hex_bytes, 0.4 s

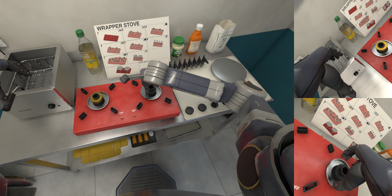R -6 523 402, 0 100 0, -17 0 99, 71, tips 15 4 125, 24 90 126, 6 90 125, -10 40 66, -21 39 59. L -424 354 270, 0 100 0, -8 0 -100, 96, tips 15 12 123, 21 -106 124, 4 -106 125, -13 -107 122, -28 -104 102. Base. Head -7 57. Camera 665, 0 84 54, 100 0 0

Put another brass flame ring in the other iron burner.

2947F68D78148019274088008008008008008008008008008008008008008008008048017FE800800800000800800800800800800800800800800800800800800800800800800800800
